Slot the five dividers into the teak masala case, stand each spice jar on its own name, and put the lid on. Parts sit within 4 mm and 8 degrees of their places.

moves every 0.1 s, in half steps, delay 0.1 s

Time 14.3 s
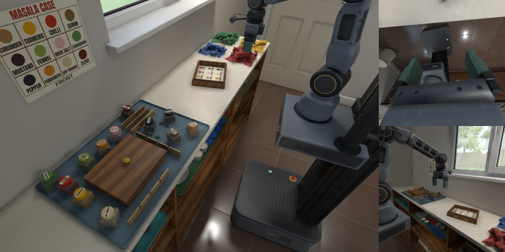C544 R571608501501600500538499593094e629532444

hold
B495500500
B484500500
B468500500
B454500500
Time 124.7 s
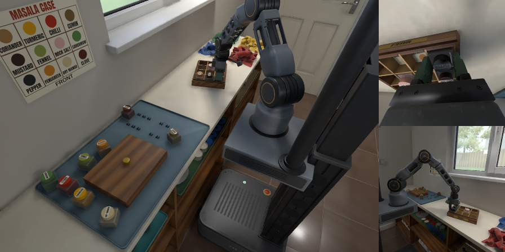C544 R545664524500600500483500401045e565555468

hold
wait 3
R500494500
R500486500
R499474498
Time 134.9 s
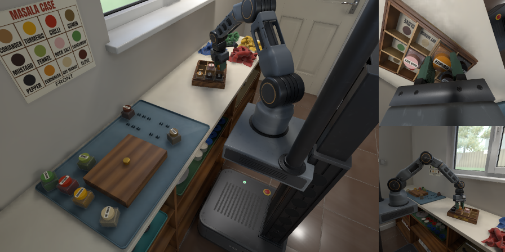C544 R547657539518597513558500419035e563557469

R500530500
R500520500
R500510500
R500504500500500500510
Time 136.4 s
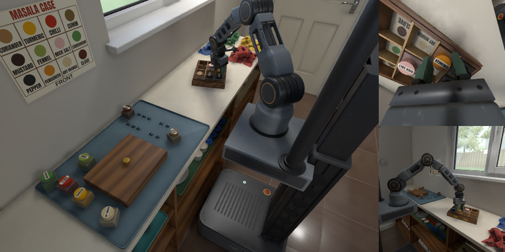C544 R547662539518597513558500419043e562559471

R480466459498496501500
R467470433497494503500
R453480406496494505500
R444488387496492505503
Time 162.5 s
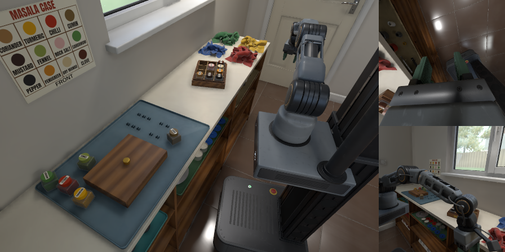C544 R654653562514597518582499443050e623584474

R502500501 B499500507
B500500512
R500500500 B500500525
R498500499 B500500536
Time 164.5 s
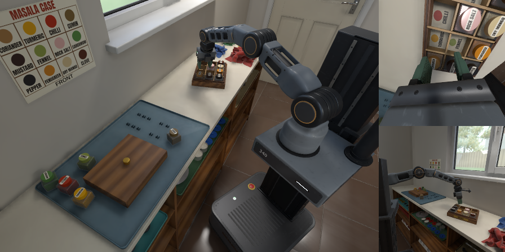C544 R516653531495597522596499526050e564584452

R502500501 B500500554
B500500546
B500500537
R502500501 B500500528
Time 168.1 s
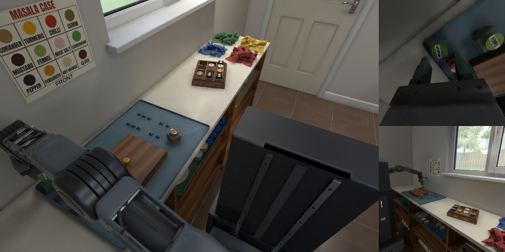C544 R383653354487597518577499564050e460584302

B505500501
hold
hold
R498506506 B500500500
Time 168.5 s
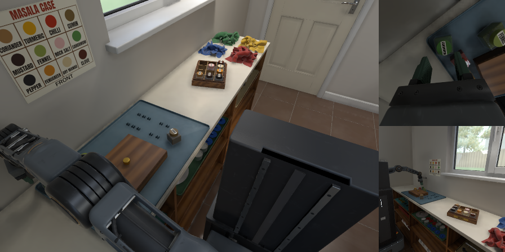C544 R381653351486597518577499564050e458584299

R495514511
R493524517
R495530519500502500497
R496534515499502502497
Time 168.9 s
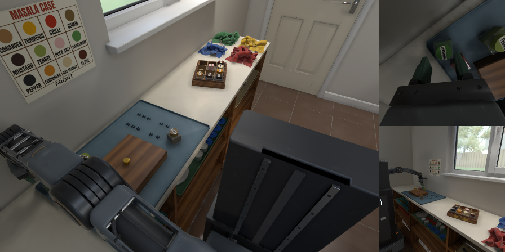C544 R380657354487598518577499564050e457588300

R497534510
R499528504
R500520500
R501512498
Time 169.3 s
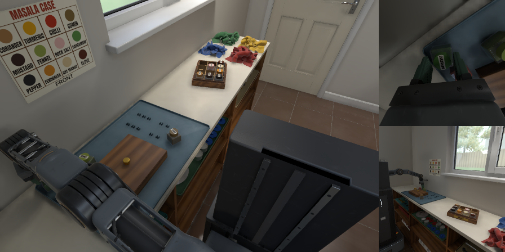C544 R380664356486597518577500564047e456595302

R501506498500500500479
hold
hold
hold
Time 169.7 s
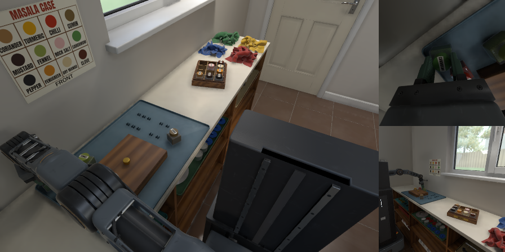C544 R380664355486597517577500564035e456596302

R500498500
R500490500
R500478500
R500458500
R502442501501498498500
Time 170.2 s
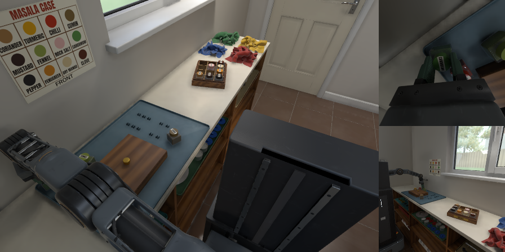C544 R380660355486597518577500564035e457593302

R507432504500488500500
R515436506500476500500
R528448510500460500500
R542464514500444500500
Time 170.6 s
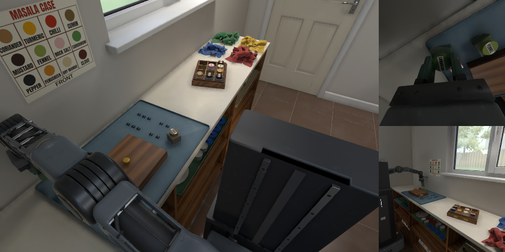C544 R383647357483597515565499576035e460583302

R553476519500430500500
R557484520500422500500
R559490520500418500500
R559494520500418500500
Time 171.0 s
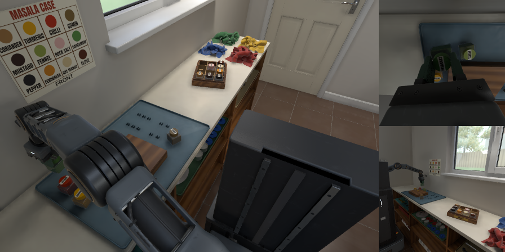C544 R393644360478597506524499597035e466575304

R561496521500418500500
R561496521501416498500
R563498521501416498500
R563500521500418500500
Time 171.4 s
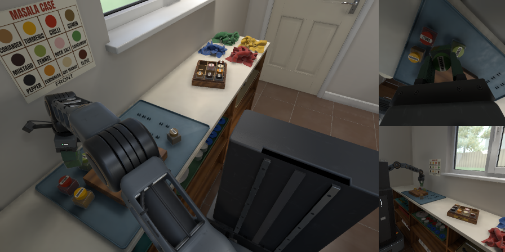C544 R406643364479598493465500594035e473572309

R563500519500418500500
R563502519500418500500
R563504521500418500500
R562508523500422500500
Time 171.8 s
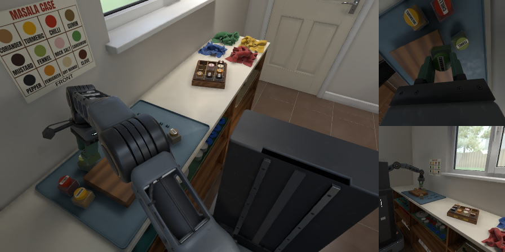C544 R419643369487597482419500559035e477573314

R556510522500436500500
R549512518500452500500
R534510511500470500500
R523508508500484500500
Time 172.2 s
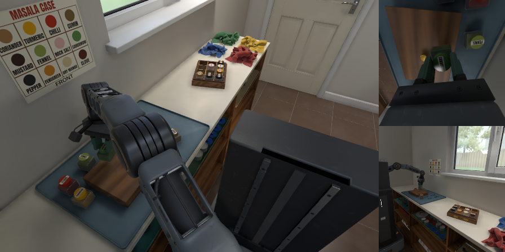C544 R430646373496597478402500520035e480575317

hold
hold
hold
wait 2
B499500500
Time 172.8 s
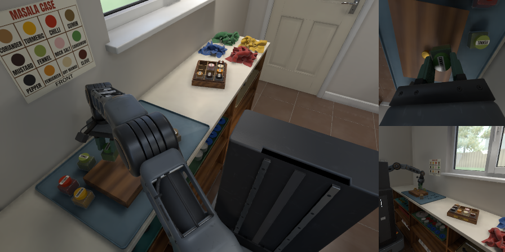C544 R432646373497597477401500515035e481575318

B495500500
B490500500
R502500501 B484500500
B479500500
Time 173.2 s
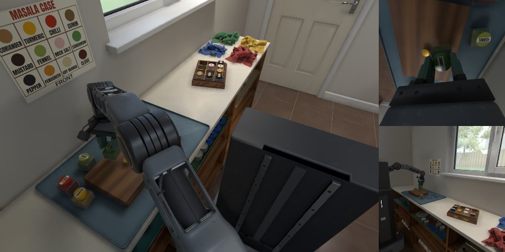C544 R434646377497597478401500515035e483575321

B473500500
B468500499
B463500499
B459500499
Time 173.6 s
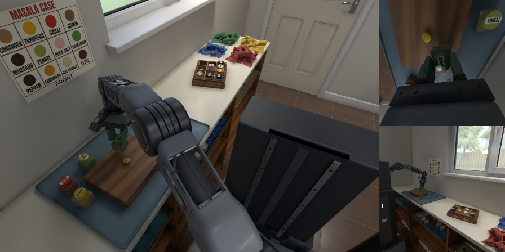C544 R439646386497597478401500516035e487575329

B454500499
B449500499
B445500499
B441500499
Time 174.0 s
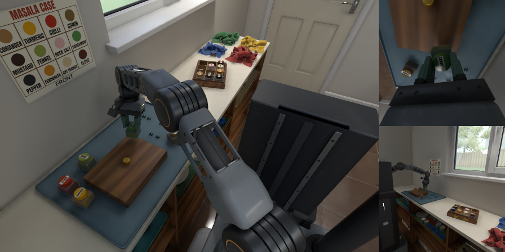C544 R448646404497597478401500516035e496575346

B438500499
B434500499
B432500499
B429500499
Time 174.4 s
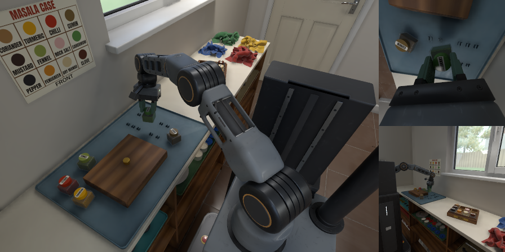C544 R461646428496597478401500516035e508575369

B427500499
B425500499
B424500499
B423500499
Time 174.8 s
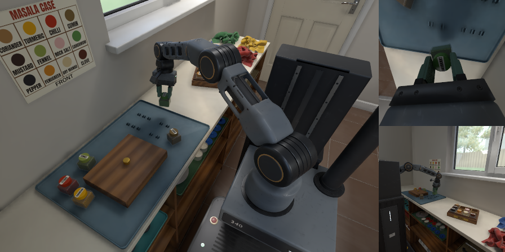C544 R476646455496597478401500516035e522575396

B423500499
B423500499
B423500499
B424500499
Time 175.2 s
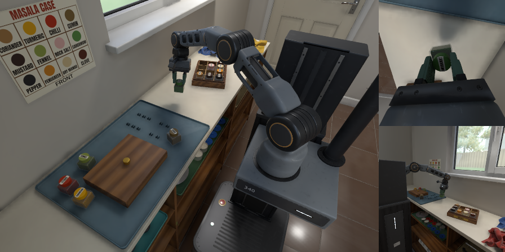C544 R491646484496597478401500517035e538575424

B425500499
B426500498
B428500498
B430500499
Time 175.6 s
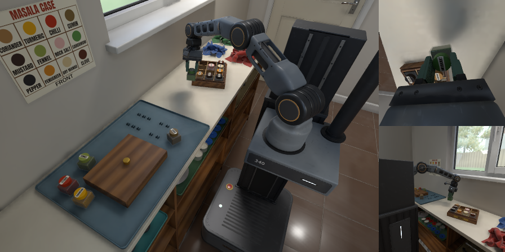C544 R507646512496597478401500517035e553575452

B433500499
B436500499
B439500499
B442500499
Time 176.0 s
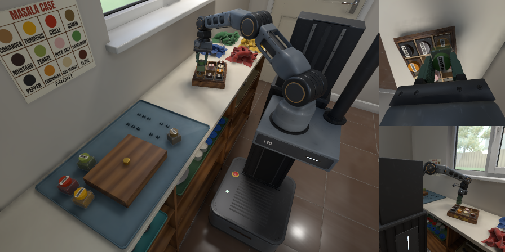C544 R522646539496597478401500517035e570575483

B447500499
B451500499
B456500500
B460500500
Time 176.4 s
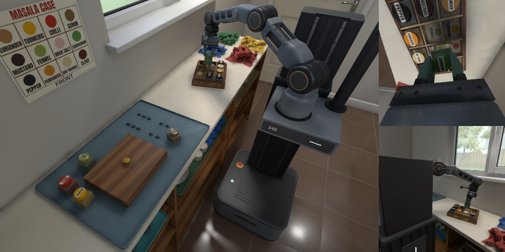C544 R532646558496597477402500517035e580575501

B465500500
B470500500
B475500500
B481500499
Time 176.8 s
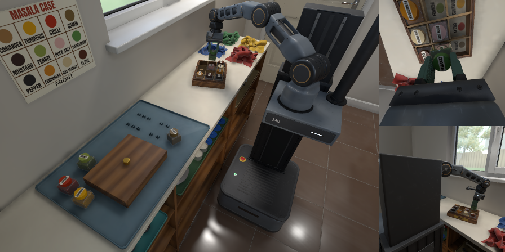C544 R538646568496597477402500517035e585575511

B487500499
B492500500
hold
hold
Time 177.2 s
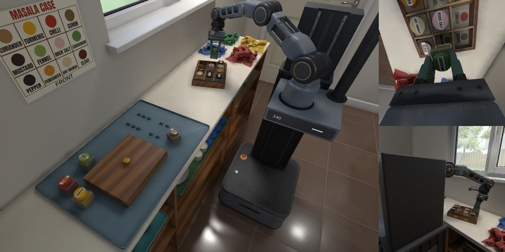C544 R541646573496597478402500518035e588575516

hold
R498500493
R493504488498500499500
R489512480
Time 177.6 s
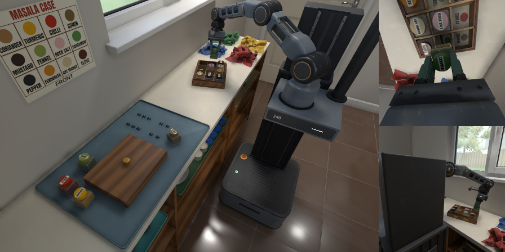C544 R540646572496597477402500518035e588574516

R487522480498498499500
R490530485
R494536490
R497538495498500499500
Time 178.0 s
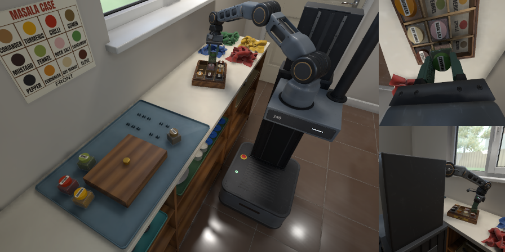C544 R538652568497597476401501517035e587575515

R501538498
R502540501
R500538500
R500530500
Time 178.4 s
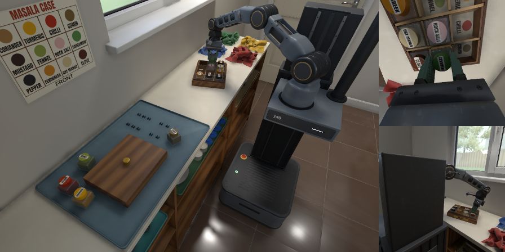C544 R538660568497597475401501517035e585579516

R500518500
R500508500
R500504500500500500510
R500502500500500500508
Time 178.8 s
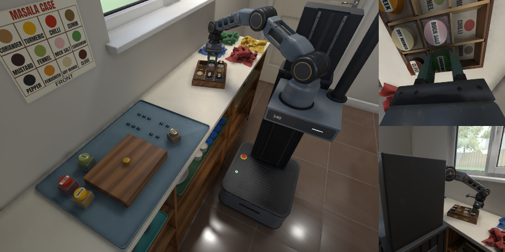C544 R538663568497597476401501517035e585581517

hold
hold
R500502500
hold
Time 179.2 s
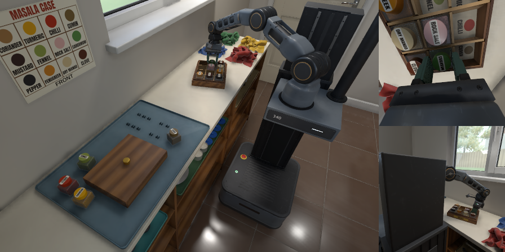C544 R538663568497597476401501517043e585581517

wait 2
R500496500
R499488498
R495476486500506500500
R491470471502514501500
R482470445504524501500
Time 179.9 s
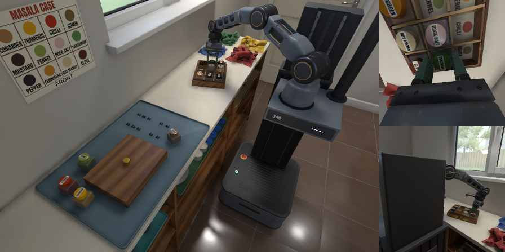C544 R537660566496597476402501520043e585579516

R470474419504534499503
R463480394503546497500
R458486381505554497500
R456490374505556497500
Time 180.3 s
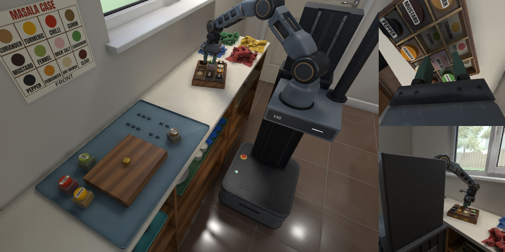C544 R531656548491598481411501546043e585565506

R456492372503556497504
R458494372504558495500
R458494372504558495500
R458496372504556495500
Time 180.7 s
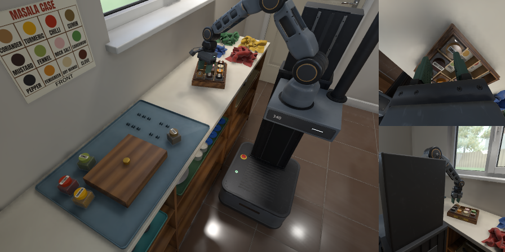C544 R521654518487599491441500581047e583552487

R458498372502556494500
R459498370502558494500
R459498370501558496504
R459500370499558496500
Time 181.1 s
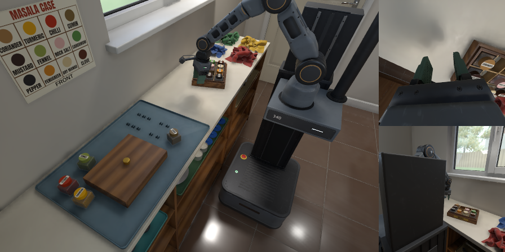C544 R513653495488599497473499596047e580549476

R458500372500558494500
R459500370498558493500
R459502369498558493500
R459504370497558495500
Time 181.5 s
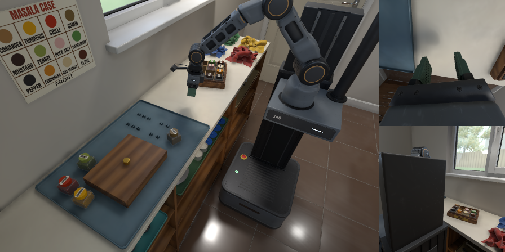C544 R504653467492600502514500599051e576551463

R459506370497558495500
R459506369495558495500
R459508369495556495500
R458510372495554495500
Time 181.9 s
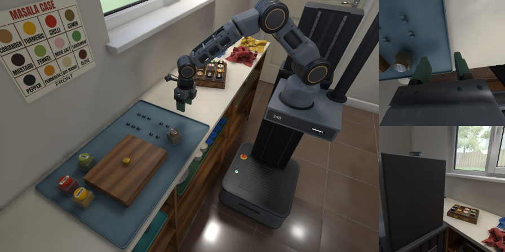C544 R496655440497600503553499585051e569557451

R461512379495550496500
R468514398497542497500
R475516418496530499500
R481514449498518499500
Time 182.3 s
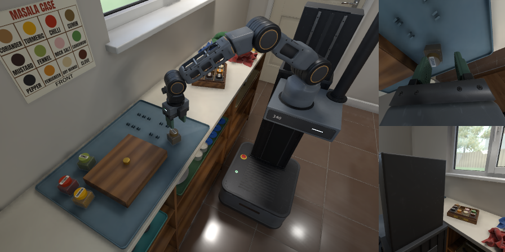C544 R488657417500600501578499563051e562570439

R488510474
R494506490
hold
R500500500
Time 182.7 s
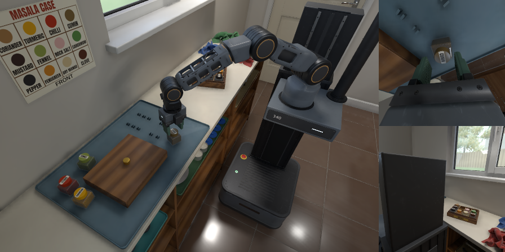C544 R486659411500600501581499559051e560576435

hold
R500500500
R500506500
R499512502498500499496
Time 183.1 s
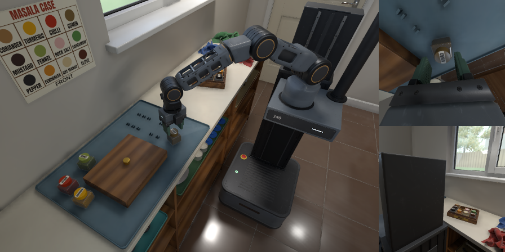C544 R486659411500600501581499559051e560576435

R501520502
R501524502499500502494
R502522501
R502514499
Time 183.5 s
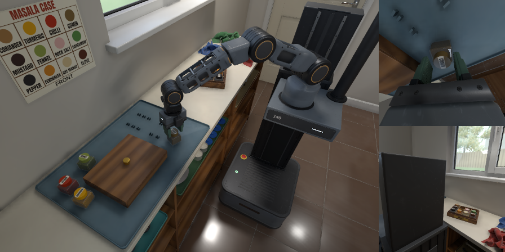C544 R486664411500600500581500559045e559577436

R501508498
R501504498500500500481
hold
R499500502
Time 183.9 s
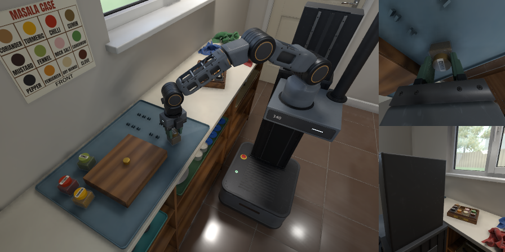C544 R486665411500600500581500559036e559578435

hold
R499498502
R500490500
R500480500
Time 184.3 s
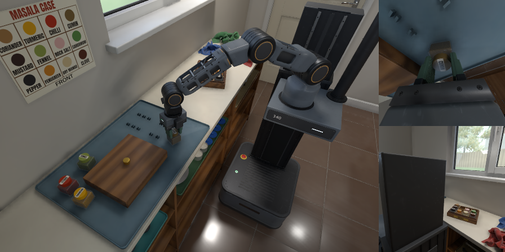C544 R486665411500600500581500559035e559578435

R500460500
R501444502
R505436514500494500500
R508438531501486498500
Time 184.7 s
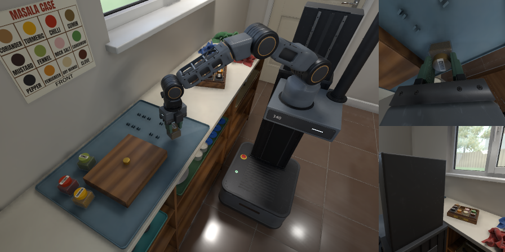C544 R487654412499600500580500560035e562572437

R513448559500474500500
R518462584500464500500
R524476608500454500500
R529486622501448498500
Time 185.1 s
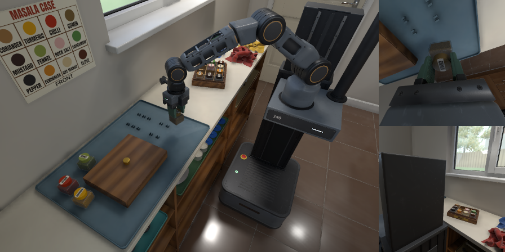C544 R490646429500600500563501578035e566561445

R530490631502446499500
R530492631502444501500
R531494629500444500500
R531496629500444500500
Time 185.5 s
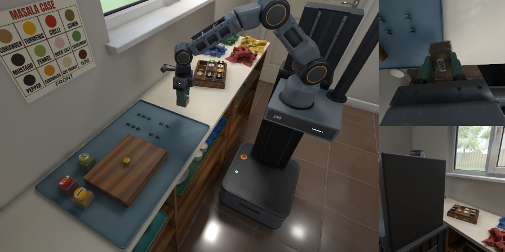C544 R496644452500600500532500595035e570555454

R528496630502444501500
R530496633502444501500
R530498631502444501500
R528500630502444501500
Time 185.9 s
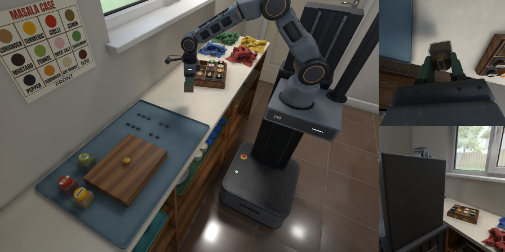C544 R503644480500600500492500600035e575552466

R528500632502444499500
R530500633501444498500
R530498631500444500500
R531500629502444501500
